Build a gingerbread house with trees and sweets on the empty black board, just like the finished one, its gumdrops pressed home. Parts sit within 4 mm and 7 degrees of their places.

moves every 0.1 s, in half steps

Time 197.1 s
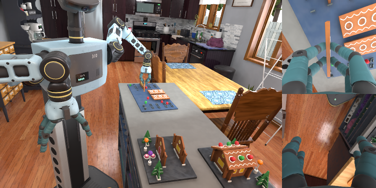C526 R450587353500600500581500559112t519434631i519566631m481566631r481434631e375537339 L522625574500600501600500492002t519507631i519489631m481490631r481508631e464523561

L535484354498532499500
L529484353498532499500
L525486352498532499500
L523486351498532499500
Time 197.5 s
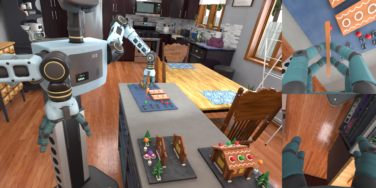C526 R450587353500600500581500559112t519434631i519566631m481566631r481434631e375537339 L528623550500600501597500475002t519507631i519489631m481490631r481508631e468520560

L521486352498532499500e545510502
L521484352496532500500
L521484352496530500500
L521484352498530499500
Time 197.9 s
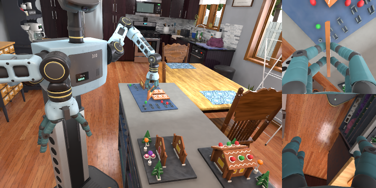C526 R450587353500600500581500559112t519434631i519566631m481566631r481434631e375537339 L531620526500600501591501458002t519507631i519489631m481490631r481508631e477522560

L521484352498532499500
L521484352498532499500
L520484354498532499500
L520484354498530499500
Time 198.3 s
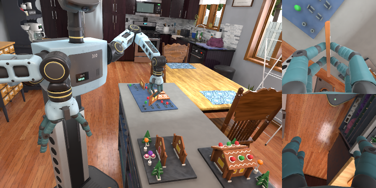C526 R450587353500600500581500559112t519434631i519566631m481566631r481434631e375537339 L535618502500600501582501442002t519507631i519489631m481490631r481508631e493532559

L520484354496530498500
L520484354496530498500
L520484354498532499500
L520482354498532499500e602648392
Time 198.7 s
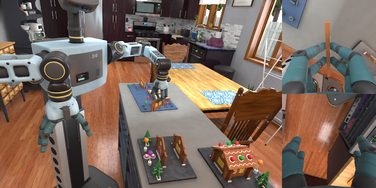C526 R450587353500600500581500559112t519434631i519566631m481566631r481434631e375537339 L539615478500600501570501429002t519507631i519489631m481490631r481508631e511554552

L520482354498530499500
L519482351498530499500
L518484353499532497500
L516484352499532497500t500487494i500521488m500522488e559528354
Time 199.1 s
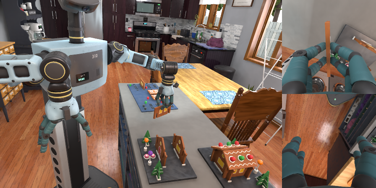C526 R450587353500600500581500559112t519434631i519566631m481566631r481434631e375537339 L543613454499600500557500418002t519507631i519489631m481490631r481508631e525573530

L518484353499532497500e551496357
L520482354499532497500e543478357
L522482355499532497500
L521482356499532497500
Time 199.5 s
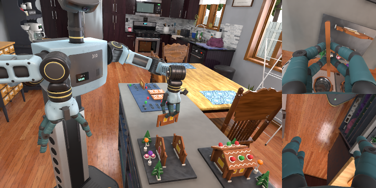C526 R450587353500600500581500559112t519434631i519566631m481566631r481434631e375537339 L546610429499600501541501409002t519507631i519489630m481490631r481508631e533572506

L521484356499532497500
L521490356497532497500
L520500363497530497500
L516522387497526497500
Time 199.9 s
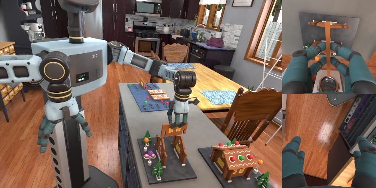C526 R450587353500600500581500559112t519434631i519566631m481566631r481434631e375537339 L550609406499600501524502403002t519507631i519489630m481490631r481508631e532568481

L513544420497518497500
L508552456
L505546483
L505530498496502498500
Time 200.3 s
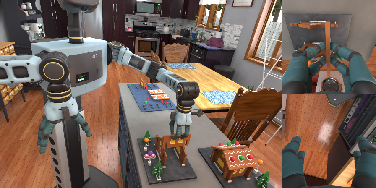C526 R450587353500600500581500559112t519434631i519566631m481566631r481434631e375537339 L551617397500600501519501402002t519507631i519489630m481490631r481508631e528568470

L503516503
hold
hold
hold
hold
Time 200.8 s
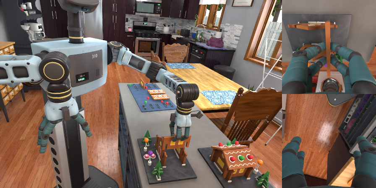C526 R450587353500600500581500559112t519434631i519566631m481566631r481434631e375537339 L551618397500600500518500402002t519507631i519489630m481490631r481508631e528569470

hold
hold
L499500506
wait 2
L500498504
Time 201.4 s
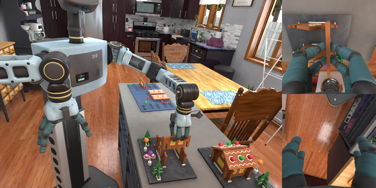C526 R450587353500600500581500559112t519434631i519566631m481566631r481434631e375537339 L551618398500600500518500402002t519507631i519489630m481490631r481508631e528569471

hold
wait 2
L498500504500502500500
hold
L497502503500504500500
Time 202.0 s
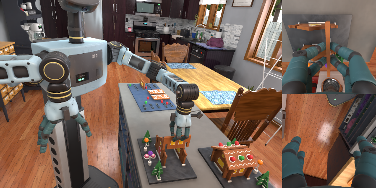C526 R450587353500600500581500559112t519434631i519566631m481566631r481434631e375537339 L551618398500600500517500402002t519507631i519489630m481490631r481508631e528569471

L497504501
L497508501
L499510502
L498512504
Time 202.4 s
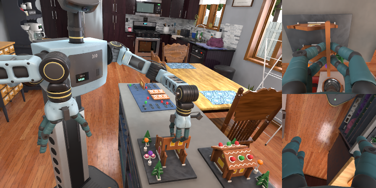C526 R450587353500600500581500559112t519434631i519566631m481566631r481434631e375537339 L551620397500600500516500401002t519507631i519489630m481490631r481508631e528569471

L498514504
L498514504
L500514504
L500514504
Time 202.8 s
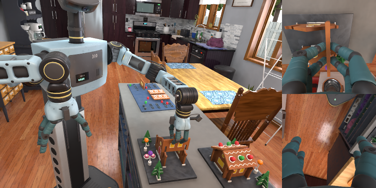C526 R450587353500600500581500559112t519434631i519566631m481566631r481434631e375537339 L551622398500600500516500401002t519507631i519489630m481490631r481508631e527570471

L498514504t500488495
L498514504
L499514502
L499512502
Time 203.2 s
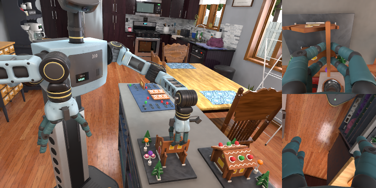C526 R450587353500600500581500559112t519434631i519566631m481566631r481434631e375537339 L551625398500600500516500401002t519508631i519489630m481490631r481508631e527571471

L499512502
L499512502
L499510502
L499510502
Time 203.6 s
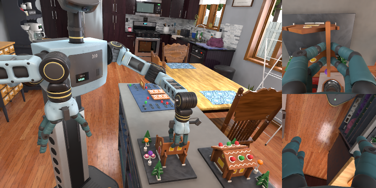C526 R450587353500600500581500559112t519434631i519566631m481566631r481434631e375537339 L551627397500600500516500401002t519508631i519489630m481490631r481508631e527572470

L498508504
L498508504
L498508506
L499508506
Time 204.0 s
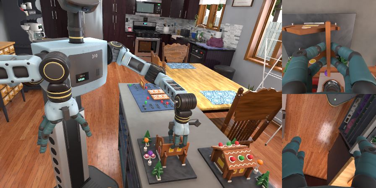C526 R450587353500600500581500559112t519434631i519566631m481566631r481434631e375537339 L551629397500600500516500401002t519508631i519489630m481490631r481508631e527573470

L499508506
L499508506
L498510504
L498512504
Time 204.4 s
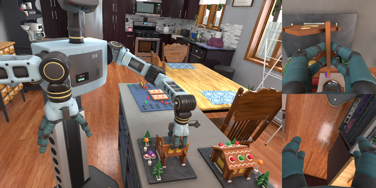C526 R450587353500600500581500559112t519434631i519566631m481566631r481434631e375537339 L551630398500600500516500401002t519508631i519489630m481490631r481508631e526573471

L499512502
L499512502
L499514502
L499514502
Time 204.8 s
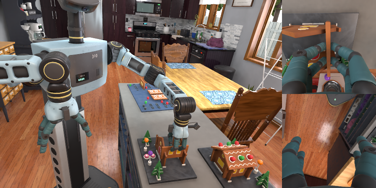C526 R450587353500600500581500559112t519434631i519566631m481566631r481434631e375537339 L551633398500600500516500401002t519508631i519489630m481490631r481508631e526574470

L498514504
L498512504
L498514504
L498514504
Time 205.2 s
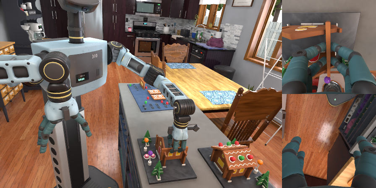C526 R450587353500600500581500559112t519434631i519566631m481566631r481434631e375537339 L551635398500600500516500401002t519508631i519489630m481490631r481508631e525575470

L498514504
L500514504
L501512503
L499512502
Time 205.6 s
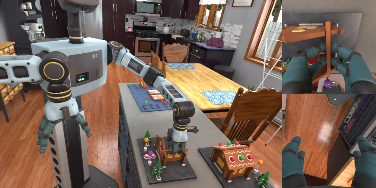C526 R450587353500600500581500559112t519434631i519566631m481566631r481434631e375537339 L551638398500600500516500401002t519508631i519489630m481490631r481508631e525576470

L499512502
L498514504
L498514504
L498514504
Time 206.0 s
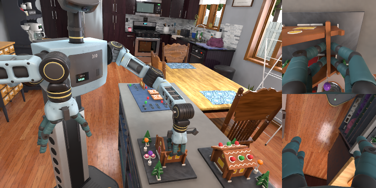C526 R450587353500600500581500559112t519434631i519566631m481566631r481434631e375537339 L551640398500600500516500401002t519508631i519489630m481490631r481508631e524577469

L498512504
hold
hold
hold
L501500503
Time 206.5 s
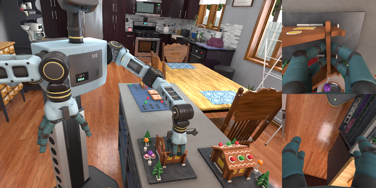C526 R450587353500600500581500559112t519434631i519566631m481566631r481434631e375537339 L551641398500600500516500401002t519508631i519489630m481490631r481508631e524577469

L499500502
hold
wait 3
L498498504t500490496i500517491m500518491r500483491
Lt500496498i500507497m500507497r500493497
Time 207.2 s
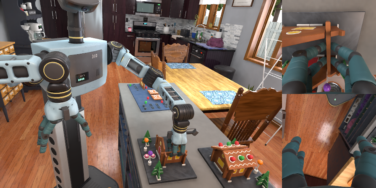C526 R450587353500600500581500559112t519434631i519566631m481566631r481434631e375537339 L551641398500600500516500401002t519508631i519489630m481490631r481509631e524577469

Lt500501500i500499500m500499500r500501500
Lt500503500i500497500m500497500r500503500
Lt500505500i500496500m500495500r500505500
Lt500509500i500493500m500493500r500507500
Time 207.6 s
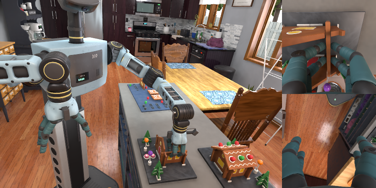C526 R450587353500600500581500559112t519434631i519566631m481566631r481434631e375537339 L551641398500600500516500401009t519511631i519486630m481487631r481512631e524577469

Lt500507500i500495500m500495500
Lt500504500i500499501m500498500r500503500
hold
hold
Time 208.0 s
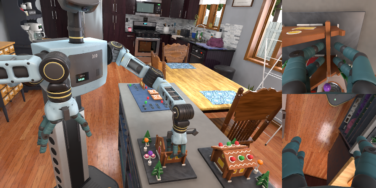C526 R450587353500600500581500559112t519434631i519566631m481566631r481434631e375537339 L551641398500600500516500401019t519518631i519483631m481483631r481517631e524577469

L499476502
L499452502
L498420504
L498404510t500501500i500498500m500498500r500502500
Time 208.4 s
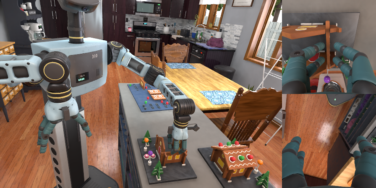C526 R450587353500600500581500559112t519434631i519566631m481566631r481434631e375537339 L551633398500600500516500401018t519518631i519483631m481483631r481517631e526575470

L494408543500492500500
L489426580500484500500t500501500i500498500r500502500
L484458617500476500500
L481484638502472501500
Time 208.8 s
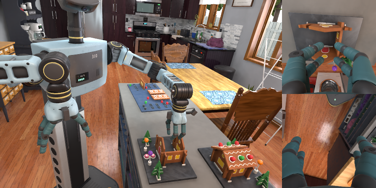C526 R450587353500600500581500559112t519434631i519566631m481566631r481434631e375537339 L549622410501600499525499403021t519519631i519481631m481481631r481519631e531572482

L479500648501470503500
L478506650501468503500
L477508649501468503500
L477508649503468503500
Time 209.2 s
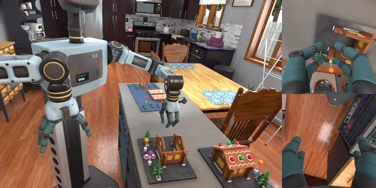C526 R450587353500600500581500559112t519434631i519566631m481566631r481434631e375538339 L546622434501600499542498409021t519519631i519481631m481481631r481519631e532574507

L478508650503468503500
L478508650503468503500
L478508650502468501500
L477508649502468501500
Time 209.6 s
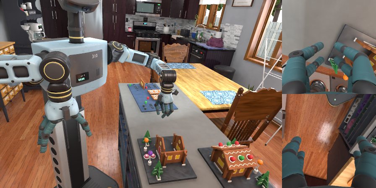C526 R450587353500600500581500559112t519434631i519566631m481566631r481434631e375537339 L543624458501600499557498418021t519519631i519481631m481481631r481519631e526570530

L477508649502468501500
L477508649501468503500
L477506649501468503500
L478506650501468503500
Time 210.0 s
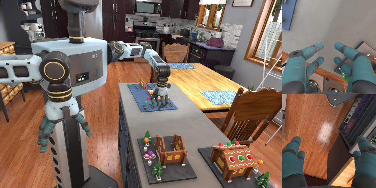C526 R450587353500600500581500559112t519434631i519566631m481566631r481434631e375537339 L539625482501600499571499430021t519519631i519481631m481481631r481519631e513557550

L478506650502468501500
L477506647502468501500
L477506647502468501500
L477506647502470501500
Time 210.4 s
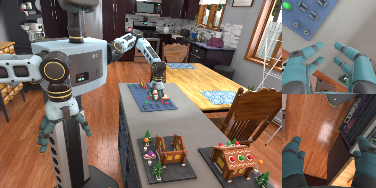C526 R450587353500600500581500559112t519434631i519566631m481566631r481434631e375537339 L536627506501600500582499443021t519519631i519481631m481481631r481519631e496539560

L477506647502470501500e403430517
L478504645500468500500
L478506645500468500500
L477506647500468500500
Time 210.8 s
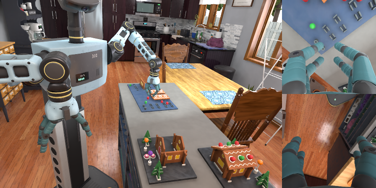C526 R450587353500600500581500559112t519434631i519566631m481566631r481434631e375537339 L533628530500600499591499459021t519519631i519481631m481481631r481519631e481528562

L477506647502468501500
L477506647502468501500
L477506647502468501500e455494502
L477506647503470499500e461504505
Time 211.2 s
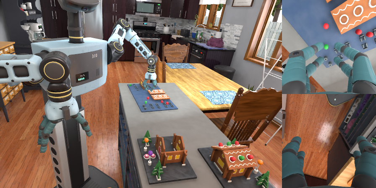C526 R450587353500600500581500559112t519434631i519566631m481566631r481434631e375537339 L529629554500600499597500476021t519519631i519481631m481481631r481519631e472525562

L477506647503470499500e469512506
L478506645503468499500e477518507
L478506645502468501500e483526510
L478506645502468501500
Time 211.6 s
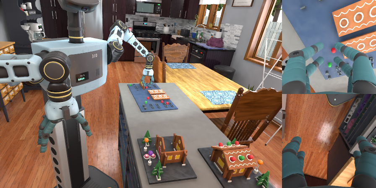C526 R450587353500600500581500559112t519434631i519566631m481566631r481434631e375537339 L526630578500600499600500494021t519519631i519481631m481481631r481519631e467528563

L478508645502470501500
L478508645503470499500
L479508644503470499500
L478506641503470499500
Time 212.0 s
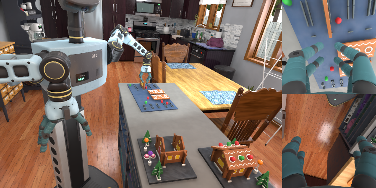C526 R450587353500600500581500559112t519434631i519566631m481566631r481434631e375537339 L522632602501600499599500511021t519519631i519481631m481481631r481519631e468535565

L483504625502472501500
L484504607502476501500
L490502578502482501500
L494502554504488500500
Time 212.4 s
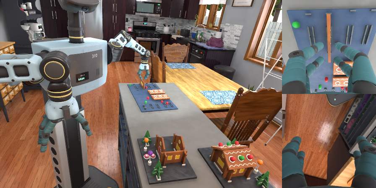C526 R450587353500600500581500559112t519434631i519566631m481566631r481434631e375537339 L520633619500600499597500524021t519519631i519481631m481481631r481519631e474544567

L498500530
hold
hold
hold
L498498499500500500500
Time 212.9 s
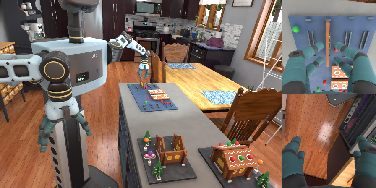C526 R450587353500600500581500559112t519434631i519566631m481566631r481434631e375537339 L520633621500600500597499526021t519519631i519481631m481481631r481519631e476546567

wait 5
L498498495
hold
L498498495
hold
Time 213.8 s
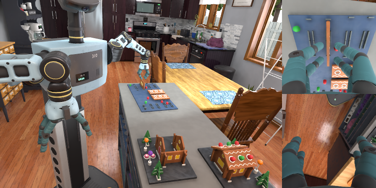C526 R450587353500600500581500559112t519434631i519566631m481566631r481434631e375537339 L520633621500600500597499526021t519519631i519481631m481481631r481519631e475545567

hold
hold
L496512498
L496526498499500502500
L496538498
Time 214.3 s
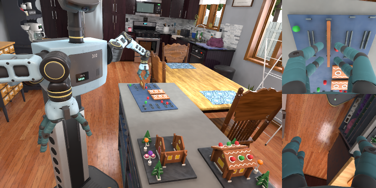C526 R450587353500600500581500559112t519434631i519566631m481566631r481434631e375537339 L519634621500600500597500526021t519519631i519481631m481481631r481519631e476546567

L498538499
L498534499
L498526499
hold
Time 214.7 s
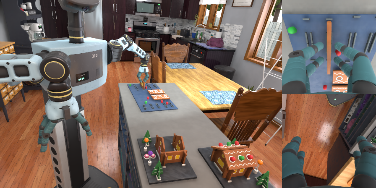C526 R450587353500600500581500559112t519434631i519566631m481566631r481434631e375537339 L519640621500600500597500526021t519519631i519481631m481481631r481519631e478550567

hold
hold
Lt500495500i500506500m500505500r500495500
hold
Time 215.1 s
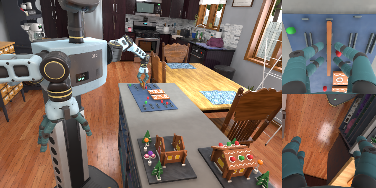C526 R450587353500600500581500559112t519434631i519566631m481566631r481434631e375537339 L519641621500600500597500526017t519516631i519484631m481483631r481517631e478551567

Lt500495500i500506500r500495500
Lt500495500i500506500m500505500r500495500
Lt500495500i500506500m500505500r500495500
Lt500495500i500506500r500495500
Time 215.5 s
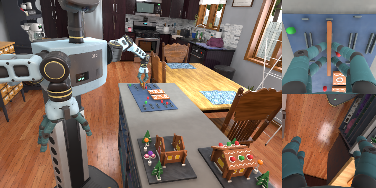C526 R450587353500600500581500559112t519434631i519566631m481566631r481434631e375537339 L519641621500600500597500526006t519511632i519489632m481488631r481511631e478551567

Lt500499500i500501499m500505500r500495500
Lm500502500r500500499
Lt500493497i500511495m500508497r500491496
Lt500487494i500520491m500516492r500483492
Lt500484492i500525487m500522488r500477488
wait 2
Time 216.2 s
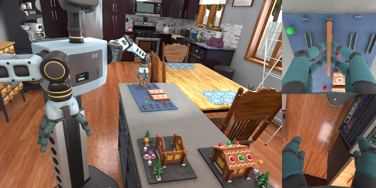C526 R450587353500600500581500559112t519434631i519566631m481566631r481434631e375537339 L519641621500600500597500526002t519509631i519491631m481491631r481509631e478551567

L498486499
L499470497
L499446493e478466501
L500430480500504500500e465452500
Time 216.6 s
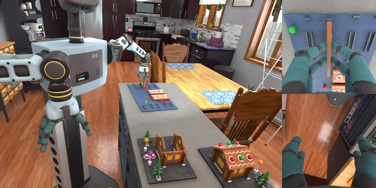C526 R450587353500600500581500559112t519434631i519566631m481566631r481434631e375537339 L519638621500600500597500526002t519509631i519491631m481491631r481509631e477548567

L505436443500514500500
L512456403500522500500
L516474372500530500500
L518484357498534499500
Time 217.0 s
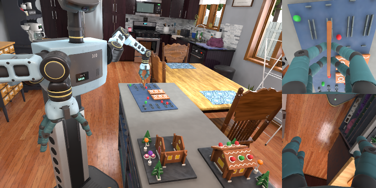C526 R450587353500600500581500559112t519434631i519566631m481566631r481434631e375537339 L521630608499600501599500516002t519509631i519491631m481491631r481509631e470537566

L518488353498534499500
L518490353498534499500
L518490353498534499500e491460485
L518490353496534500500e497470488
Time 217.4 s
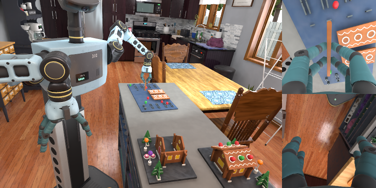C526 R450587353500600500581500559112t519434631i519566631m481566631r481434631e375537339 L524628585500600502600500497002t519509631i519491631m481491631r481509631e467527563

L518490353496534500500e502476490
L517490355497534501500
L517490355497536501500
L518492353497536501500
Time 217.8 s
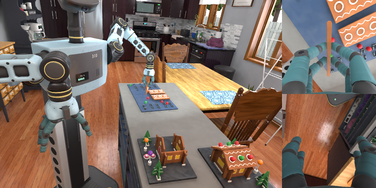C526 R450587353500600500581500559112t519434631i519566631m481566631r481434631e375537339 L527626561500600501597501478002t519509631i519491631m481491631r481509631e468523561

L518492353498534499500
L517492355498534499500e541508500
L517492355498534499500e549520504
L517490355497534501500
